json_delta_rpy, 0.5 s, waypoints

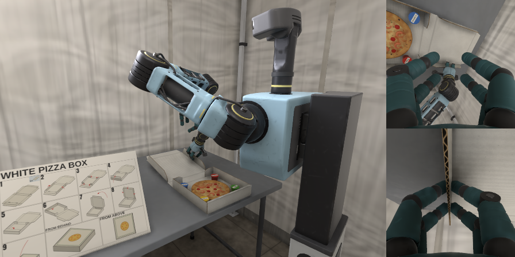R 678 -260 59, 54 -17 -82, 20 98 -7, 0, tips 19 -7 131, 19 6 130, -19 5 130, -19 -8 129. L 456 2 333, 56 -11 -82, 82 18 54, 29, tips 18 23 131, 19 -23 131, -19 -23 131, -19 23 131. Base. Camera -233 710 548, 67 -71 -23, -73 -68 1

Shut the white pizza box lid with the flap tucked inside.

{"right": {"position": {"x": -47.0, "y": 10.0, "z": 71.8}, "rotation": {"roll": -7.4, "pitch": -28.8, "yaw": 1.4}, "thumb": {"thumb_x": -0.9, "thumb_y": 29.5, "thumb_z": -20.5}, "index": {"index_x": 0.0, "index_y": -38.6, "index_z": -34.7}, "middle": {"middle_x": 0.0, "middle_y": -37.5, "middle_z": -33.7}, "ring": {"ring_x": 0.0, "ring_y": 38.0, "ring_z": -31.0}}, "left": {"position": {"x": -0.7, "y": -0.3, "z": 0.3}, "rotation": {"roll": 0.1, "pitch": 0.0, "yaw": 0.0}, "thumb": {"thumb_x": 0.0, "thumb_y": 0.2, "thumb_z": 0.0}, "index": {"index_x": 0.0, "index_y": 0.2, "index_z": 0.4}, "middle": {"middle_x": 0.0, "middle_y": -0.2, "middle_z": 0.4}, "ring": {"ring_x": 0.0, "ring_y": -0.4, "ring_z": 0.1}}, "base": {"forward": 0.2, "left": 0.0, "turn_left": 0.0}}
